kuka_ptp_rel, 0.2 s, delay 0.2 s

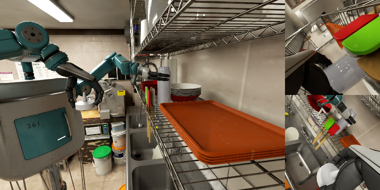R joints 114 16 -81 88 -75 69 -166, 411 55 1648, 0 0 -100, 45 89 0, 55, tips 15 10 124, 21 80 125, 4 81 125. L joints -3 125 8 121 27 -34 19, 517 412 1706, 74 65 -18, -66 75 0, 79, tips 15 1 125, 21 -93 126, 4 -94 125. Torso joints 732. Camera 831 -160 1769, -60 76 -23, 79 62 -3

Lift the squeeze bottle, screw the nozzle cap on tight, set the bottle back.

R: PTP_REL {A1 -0.01, A2 -0.02, A3 -0.01, A4 -0.06, A5 0.00, A6 0.00, A7 -0.04}
R: GRIP(40.0)
L: PTP_REL {A1 -1.06, A2 -0.19, A3 0.38, A4 -1.26, A5 -0.46, A6 0.78, A7 -0.01}
L: GRIP(67.1)
L: SET_thumb({thumb_x 0.0, thumb_y -1.4, thumb_z 0.0})
L: SET_index({index_x 0.0, index_y 1.4, index_z 0.0})
L: SET_middle({middle_x 0.0, middle_y 2.7, middle_z 0.0})
